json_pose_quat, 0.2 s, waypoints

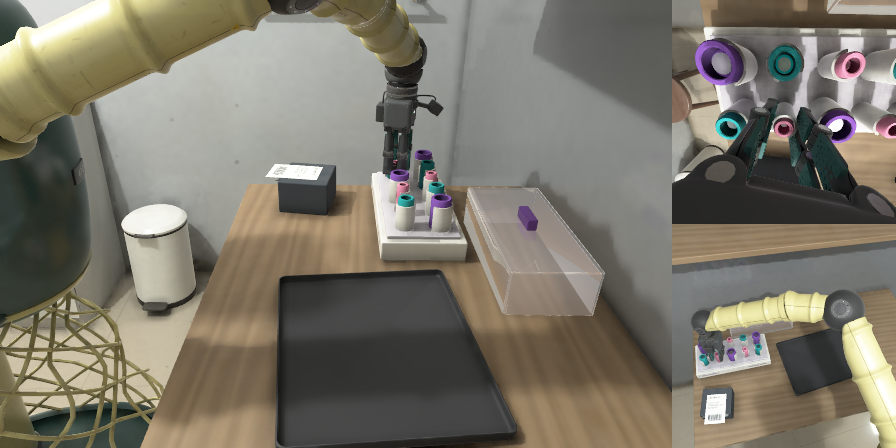R 801 142 107, -1 0 -100, -44 -90 0, 27. Base. Camera 488 -894 526, 15 87 -47, 99 -17 0
{"arm": {"position": [0.801, 0.142, 0.107], "rotation": [0.001, -0.974, 0.228, 0.005], "gripper": 0.027}, "base": [0.000, 0.000, 0.000]}

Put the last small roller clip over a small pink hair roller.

{"arm": {"position": [0.802, 0.142, 0.099], "rotation": [0.002, -0.974, 0.228, 0.005], "gripper": 0.016}}
